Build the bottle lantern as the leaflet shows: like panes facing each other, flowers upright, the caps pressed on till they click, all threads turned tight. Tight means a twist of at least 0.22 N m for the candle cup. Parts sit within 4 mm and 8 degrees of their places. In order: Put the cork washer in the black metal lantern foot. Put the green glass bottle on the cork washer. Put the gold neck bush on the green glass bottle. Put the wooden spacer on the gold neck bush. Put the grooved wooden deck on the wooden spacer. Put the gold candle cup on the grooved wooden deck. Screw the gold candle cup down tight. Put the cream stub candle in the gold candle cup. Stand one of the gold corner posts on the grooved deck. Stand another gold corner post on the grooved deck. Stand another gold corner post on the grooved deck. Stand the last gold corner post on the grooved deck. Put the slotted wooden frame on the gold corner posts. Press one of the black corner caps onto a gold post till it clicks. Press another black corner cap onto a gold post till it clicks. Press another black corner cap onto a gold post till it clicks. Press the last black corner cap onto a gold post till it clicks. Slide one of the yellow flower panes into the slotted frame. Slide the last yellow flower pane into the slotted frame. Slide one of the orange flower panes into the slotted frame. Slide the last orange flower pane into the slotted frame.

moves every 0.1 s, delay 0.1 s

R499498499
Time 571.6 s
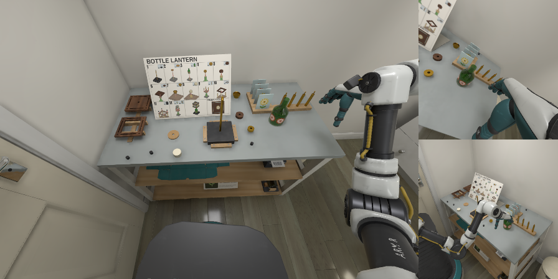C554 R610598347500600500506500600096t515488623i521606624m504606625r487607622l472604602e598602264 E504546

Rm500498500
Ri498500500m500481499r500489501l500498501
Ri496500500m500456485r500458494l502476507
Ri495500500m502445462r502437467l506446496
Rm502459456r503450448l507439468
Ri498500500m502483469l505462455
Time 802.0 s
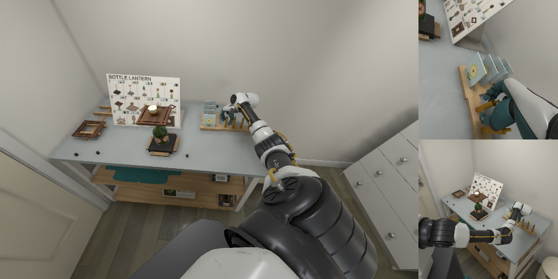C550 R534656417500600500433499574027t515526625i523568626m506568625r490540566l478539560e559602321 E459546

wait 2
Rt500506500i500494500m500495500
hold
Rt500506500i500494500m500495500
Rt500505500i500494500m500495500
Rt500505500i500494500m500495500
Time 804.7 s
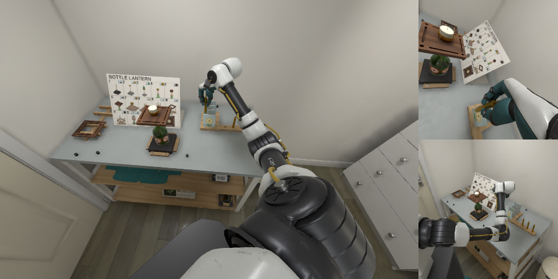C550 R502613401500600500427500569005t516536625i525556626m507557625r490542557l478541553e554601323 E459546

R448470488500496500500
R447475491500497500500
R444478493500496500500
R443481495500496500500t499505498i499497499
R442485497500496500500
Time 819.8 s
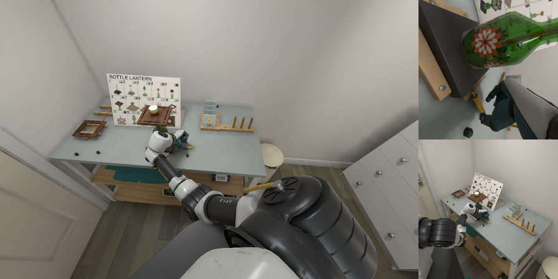C549 R476666376556583509485500599015t515526624i515568626m506543574r490540566l478539559e501626285 E459546

R501510500
R500505499
hold
hold
hold
hold
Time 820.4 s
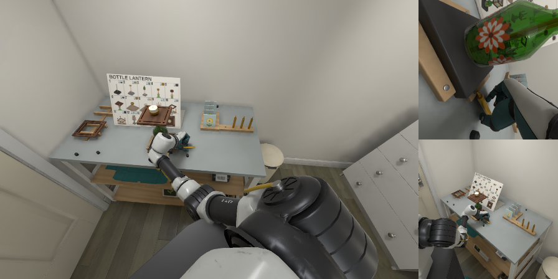C549 R476670376553585508485500599015t515526624i515568626m506543574r490540566l478539559e503626285 E459546

hold
R500499499
Ri500501499
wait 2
R500499499
Rt501502499
Rt501508498i500495499m500500499r500500498l501501499
Rt501513497i501490498m500500497r500500497l501500497
R500496499t501512498i501490498r500500497l501500497
R500492499m500500497r500500497l501500497
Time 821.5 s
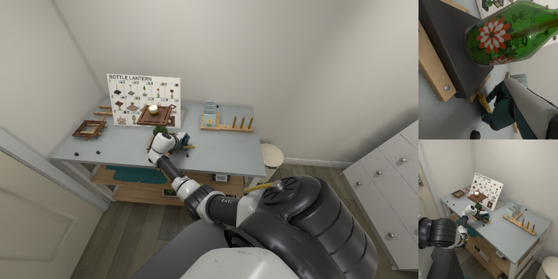C549 R476670376553585508485500599003t515535622i516562623m506543572r490540564l479539557e503626285 E459546

R500488499t500502500i500498500m500500497r500500497l501501497
R500486499t500498501i500500501m500500497r500500497
R500485499m500500497r500500497l500501498
R500485499t500500501i500499500m500501498r500501498
R500487499t500502500
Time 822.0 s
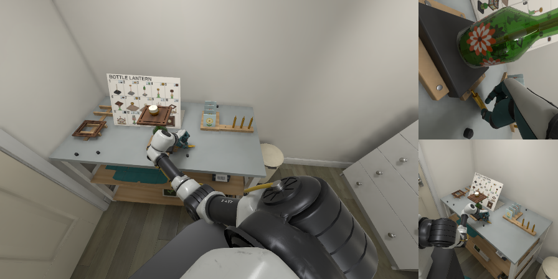C549 R476666376553585508485500599003t516535623i516562624m506543567r490540560l479540554e502626285 E459546

R500491499t500503499i500497499r500502499
Rt499502501i499500501m500500508r500500507l500499506
hold
R500498499t500501501i500499501l500499505
Rt500504500i500496500
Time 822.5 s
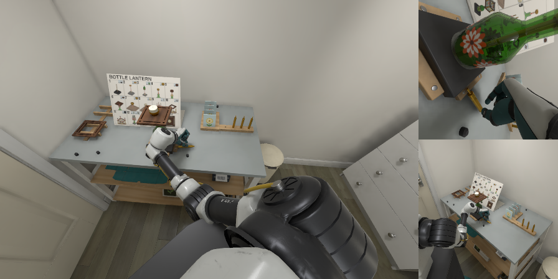C549 R476663376553585508485500599001t515537624i515561625m506544574r490541565l479539559e502626285 E459546

Rt500505500
Ri500496500
Rt500503500i500496500
Rt500488500i499507500
Rt500483500i499512500
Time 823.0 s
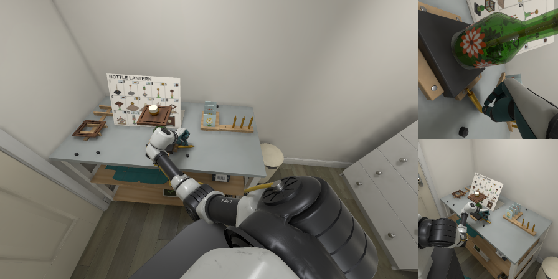C549 R476663376553585508485500599000t515542625i516556625m506544574r490541566l479539560e502626285 E459546

hold
hold
hold
hold
hold
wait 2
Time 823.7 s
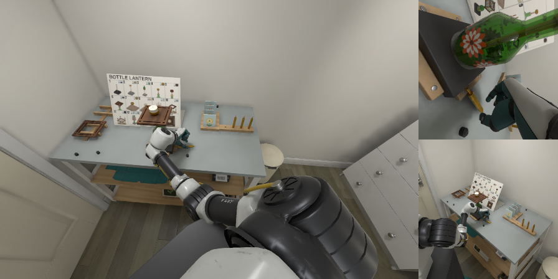C549 R476663376553585508485500599016t515525624i515568625m506544575r490541566l479539560e502626285 E459546

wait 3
R499499499
R497503500500499500500
R495507500
R494509500501498500500
R495509500
R498509499
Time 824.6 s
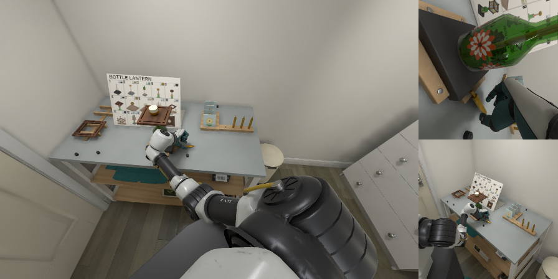C549 R475666377553584509483500599016t515525624i515568625m506544575r490541566l479539560e501626285 E459546

R500508499
R500505499
R500502499
R500500499
hold
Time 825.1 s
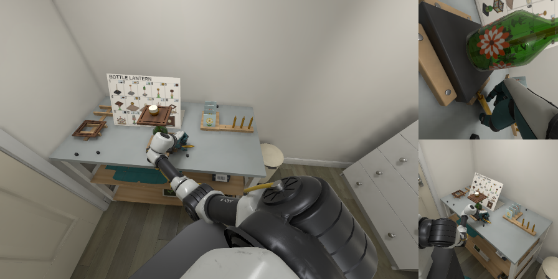C549 R474670377553584509483500599016t515525624i515568625m506544575r490541566l479539560e502626285 E459546

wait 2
Rt500506500i500495500
hold
Rt500506500i500495500
Rt500505500i500494500
Rt500505500
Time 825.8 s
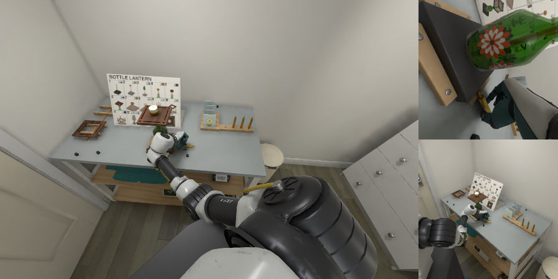C549 R474670377553585509483500599007t515531625i515563626m506544574r490541566l479539560e502626285 E459546

Rt500505500i501494500
Rt500501499i500498499
Rt500505498i501494498m500500499r500500499l500500499
Rt501509497i502490497m500500497r500500497l500500498
Rt501512496i502489496l501500497
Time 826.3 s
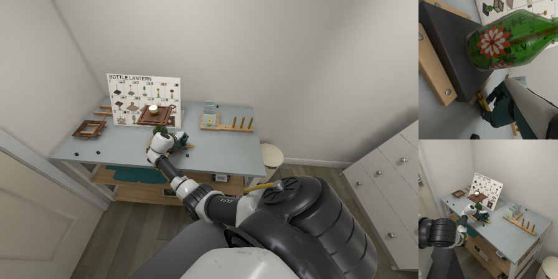C549 R474670377553585509483500599003t515533624i516559625m506544574r490541566l479539559e502626285 E459546

Rm500500497r500500497
Ri501489496m500500497r500500497l501501497
Rm500500497
Rm500500497r500500497l500500498
Rt501511497m500500497r499500497l500500498
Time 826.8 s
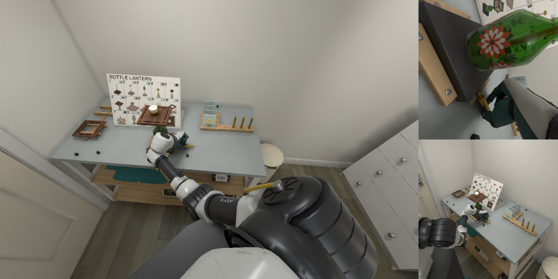C549 R474670377553585509483500599001t515535624i516558625m506544569r491541561l479540555e502626285 E459546

hold
Rm500500497r500501497l500501498
hold
Rm500500497r500501498
Rm500500497r499501499l500501499
R500495499
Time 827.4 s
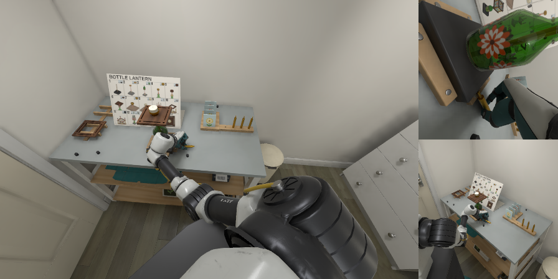C549 R474670377553585509483500599002t515535624i516558625m506545564r490541557l479541552e502626285 E459546

R500491499
R502488499
R506488498
R511488498
R514489498
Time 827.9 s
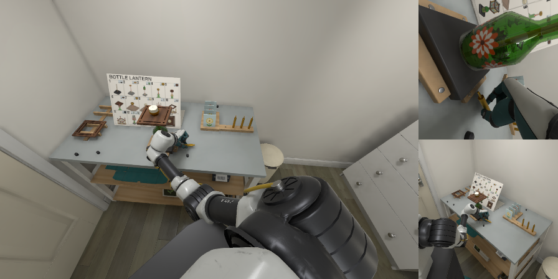C549 R476666377553585509483500599002t515535624i516558625m507544563r490542556l478541551e502626285 E459546

R515489498
R515490498
R512492498
R508494499
hold
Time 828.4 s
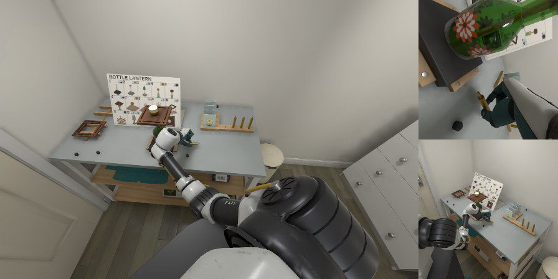C549 R482663377552585510483499599002t515535624i516558625m507544563r490542556l478541551e507629284 E459546

hold
hold
hold
R502483499499499505500
R505467499498498511500
R505448502497498517500
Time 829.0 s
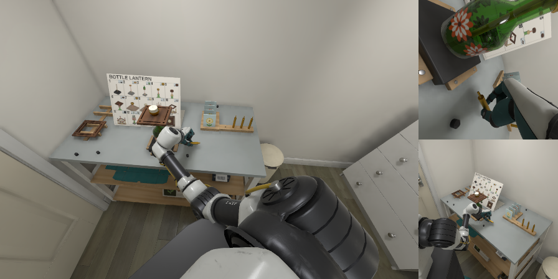C549 R483659377549586509482500598002t515535624i516558625m507544563r490542556l478541551e508629284 E459546

R502441503496498519500
R495435507496498520500
R490437508496498519500
R485437510496499519500
R482440511496500519500
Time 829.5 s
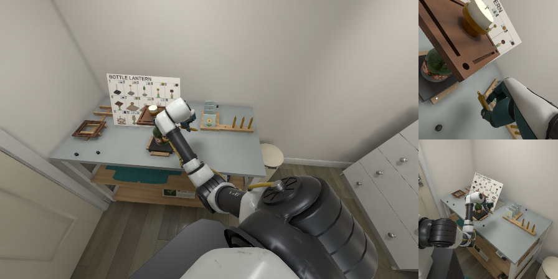C549 R480632380520598504479500598002t515535624i516558625m507544563r490542556l478541551e512626294 E459546

R477443514496501519500
R473446516495502520500
R469452517495502520500
R466458518495502521500
R464467517496501521500
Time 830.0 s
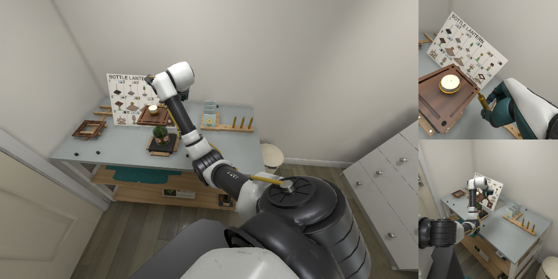C550 R467608387488599496481501598002t515535624i516558625m507544563r490542556l478541551e507612310 E459546

R462473516496501522500
R462482514497501522500
R464488513497501522500
R465494511497501522500
R467498510497500522500
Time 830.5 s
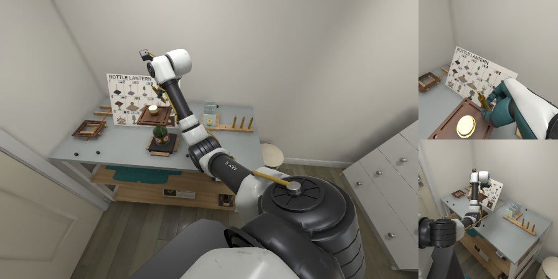C550 R448598394454588490481502598002t515535624i516558625m507544563r490542556l478541551e504603317 E459546

R467501509497501522500
R469502509498501522500
R471502508498501520500
R476502506498501516500
R484501503499501510500
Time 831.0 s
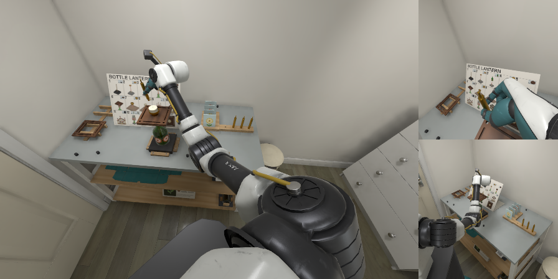C550 R432598399427567486482501598002t515535624i516558625m507544563r490542556l478541551e504603317 E459546

R492500501t503511497m500501500r500501499
hold
R500498498
hold
hold
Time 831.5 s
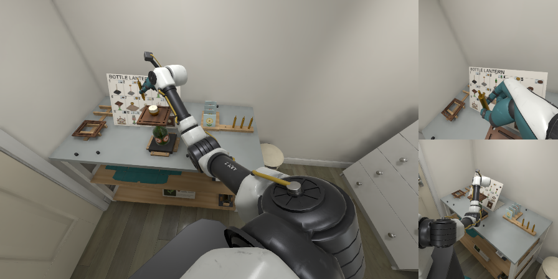C550 R429598400423562486482500598002t517535624i516558625m507545563r490543556l478541551e503603316 E459546

hold
Rt500511496
hold
hold
hold
hold
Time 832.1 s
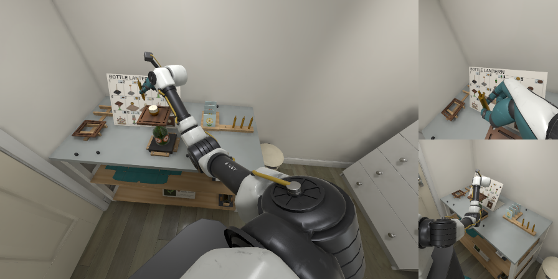C550 R429598400423562486482500598002t516535624i516558625m507545563r490543556l478541551e503603316 E459546

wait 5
R502501495
R505505491501500500500
R507508488502500499500
R506507488
R504507492502500499500
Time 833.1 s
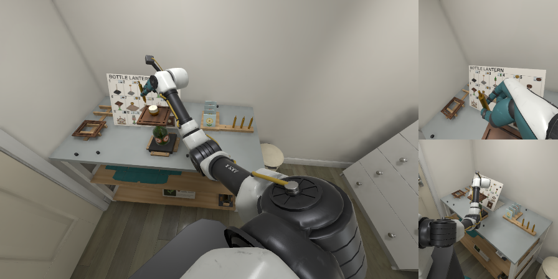C550 R430600398423563486482500598002t516535624i516558625m507545563r490543556l478541551e505606314 E459546

R501507496
R500505499
R500502499
hold
hold
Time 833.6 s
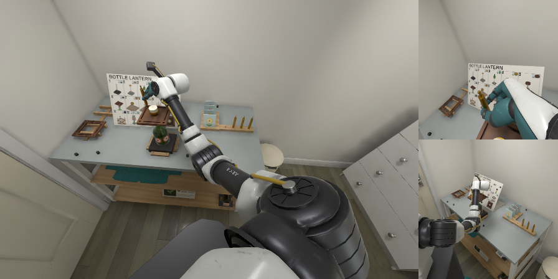C550 R431604396424564488482498598002t516535624i516558625m507545563r490543556l478541551e506609312 E459546

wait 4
R499499498
R499500498
hold
R500500498
R500501498
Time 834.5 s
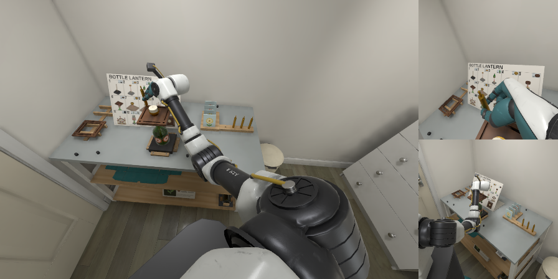C550 R431604396424564488482498598002t516535624i516558625m507545563r490543556l478541551e506610312 E459546

R500501498
R500501499
R500501499
hold
hold
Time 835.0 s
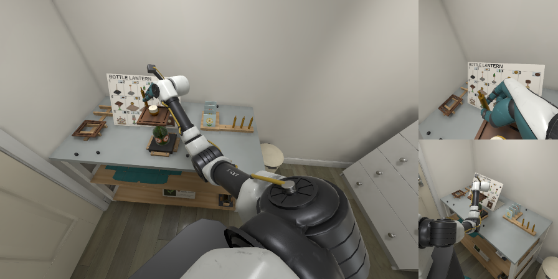C550 R431606396424564488482498598002t516535624i516558625m507545563r490543556l478541551e507610312 E459546

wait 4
R500497498
hold
hold
hold
R500500498
R500501498
R500502498
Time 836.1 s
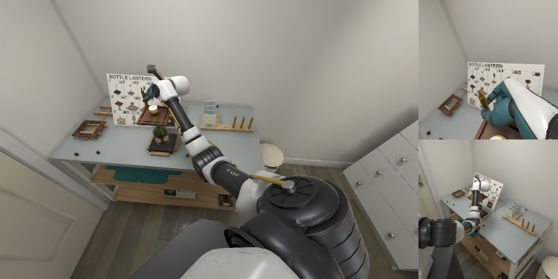C550 R431606396424564488483498598002t516535624i516558625m507545563r490543556l478541551e507610312 E459546

R500501499
hold
R500499499
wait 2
R500498498t500505498i501494498
Rt501500500i500499500
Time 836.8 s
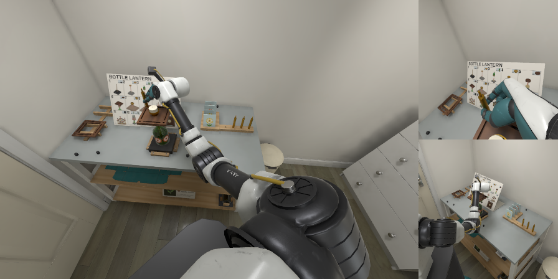C550 R431607396424564488482498598002t516535624i516558625m507545563r490543556l478541551e507611311 E459546

Rt500498500i500502500
Rt500496500i499504500
Rt500497500
Ri500503500r500500501
Ri500502500m500501503r500497503l501498503
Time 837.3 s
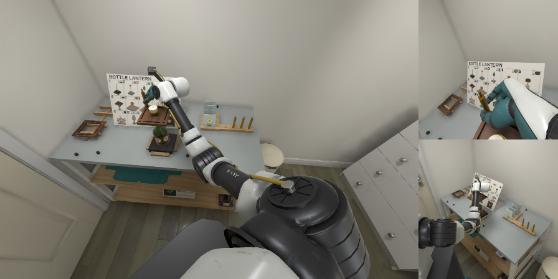C550 R431607396424564488483498598008t516531624i515562625m507545563r490543556l478541551e507611311 E459546

Rt500499500m500498507r500498506l501498505
R500493498m500498508r500499504
R500484498m500499504r500500503
R500473499m500500502r500500502l500500502
R500466499m500500502r500500502
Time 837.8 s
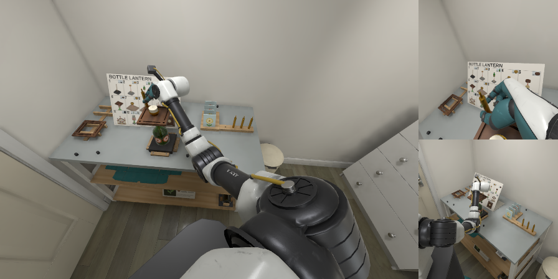C550 R431605395424564488482498598009t516530624i515564625m507544570r490541561l479539556e507610312 E459546

R500465499r500500502l500500502
R500467498m499500502r500500502
R500476498m499500502r500500502l500500502
R500484498m500500502r500500502
Rl501500501
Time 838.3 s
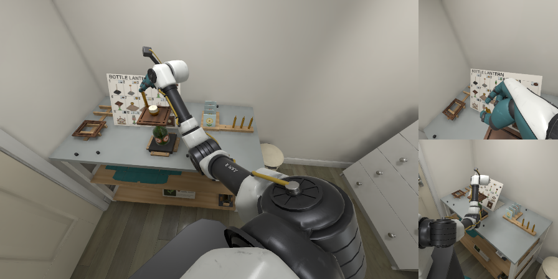C550 R431591396424564488483498598009t516530624i515564625m506543573r490540565l478539559e504604316 E459546

R500496499
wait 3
Rt499500500i500501500
Rt499495501i500507501m499500504
Rt499483503i500520503m499503521
Rt500469501i502531501m498523542
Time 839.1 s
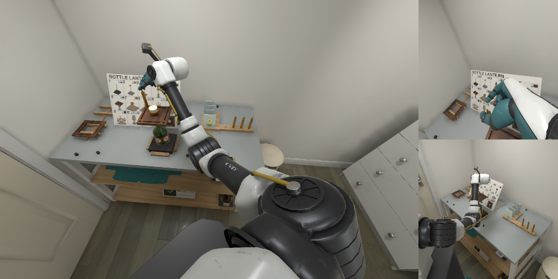C550 R431590396424564488483498598011t515529624i516566626m506543575r490541566l479539560e503604316 E459546

Rt500466498i506531497m500555544
Rt501475496i506521496m501550528
Ri506510497m502536507
Rm501518500
Ri502503499
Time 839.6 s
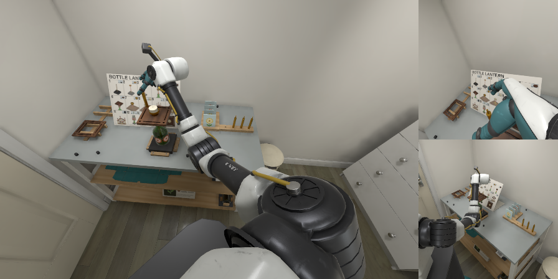C550 R431590396424564488482498598096t515489623i522603625m506599625r490541566l479539560e503604316 E459546

hold
Rm500501500
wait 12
R502499498t500502501i500499500m500499500
R513503500501498498500t500518502i500488501m500488500
R526508503502496495500t500517501i500489500
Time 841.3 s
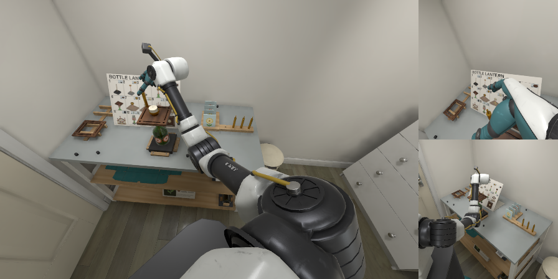C550 R431590396424564488482498598096t515488623i523603625m506606625r490541566l479539560e504604316 E459546

R540514507504495492500i500492499m500488500
R548517508505494490500t499510500i500493499m500488500
R552519508505493489500t499515500i500489500m500488500
R552518508505493489500t500515500i500488500m500488500
R551518508505493489500t500511500i500488500m500488500
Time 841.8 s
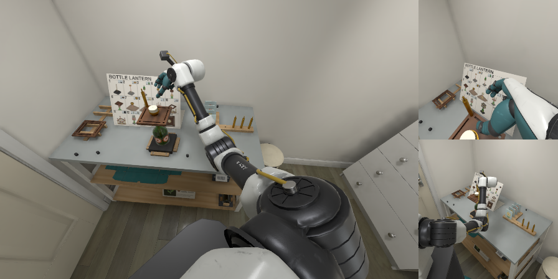C550 R450598399434574486474495596059t515512625i523586625m506586625r490541566l479539560e519606320 E459546

R551519507505493489500t500508500i500488500m500488500
R552519507505493489500t500501500i500493500m500489500
R552519508505494489500t500503500i500495500m500495500
R552519508505494489500t501504499i500497499m500498499
R552519508504493489500t502521494i499489497m500492496r500500498l500500498
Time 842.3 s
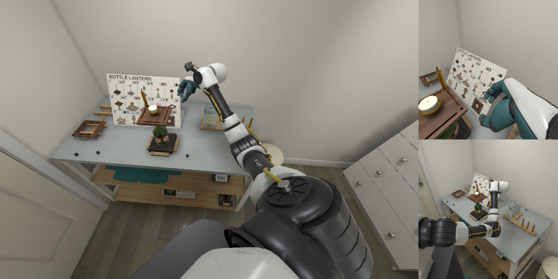C550 R475608404450585486462493592032t515523625i523571626m506569625r490541566l479539560e540605323 E459546

R552519507504493489500t501507498i500496499m500496499r500499500l500500499
R552519508505493490500t501516495i499492498m500491497r500500498l500500498
R551519507505494490500t499489503i501505502m500504502r500500501l500500501
R551519507505494489500m500505502
R551519507505493489500
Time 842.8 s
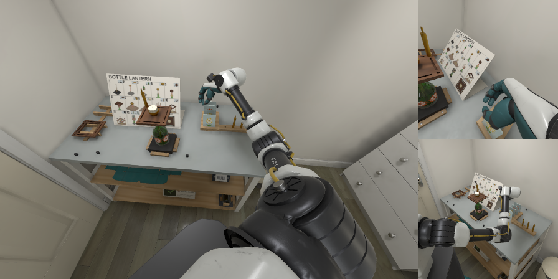C550 R500618408467594488451493587009t516538621i523562624m506562623r490540564l479539558e559600322 E459546

R551520508505493489500
R552520508505493489500
R551519507505494489500
R552519507505494489500
R550519506505494489500
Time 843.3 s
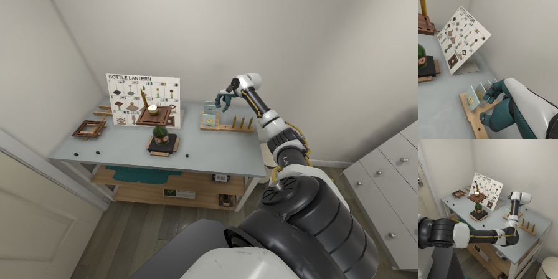C550 R526629413485599494440496580027t515526624i524568625m506568625r490540566l478539559e569594321 E459546

R545517506504494490500
R537514504504495492500
R523507502
R511503500501499498500
hold
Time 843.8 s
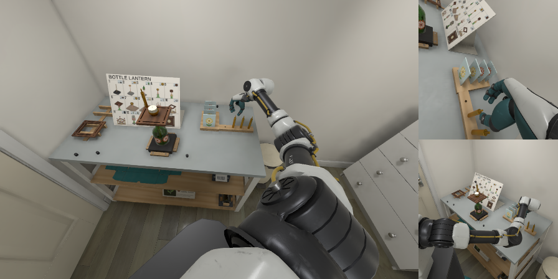C550 R546637417499600500434500575027t515526624i524568625m506568625r490540566l478539559e573591320 E459546

hold
hold
hold
hold
R500508498501500499500
R500518498
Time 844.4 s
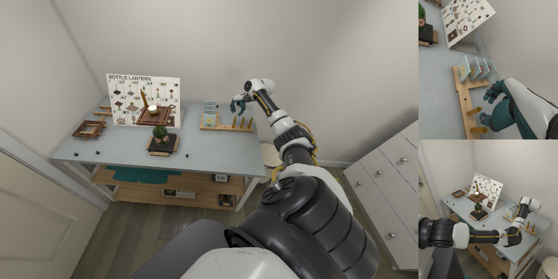C550 R546638417500600499433500575027t515526624i524568625m506568625r490540566l478539559e573591321 E459546

R500529497
R500530498
R499530498
R500524499501500500500
R500515498
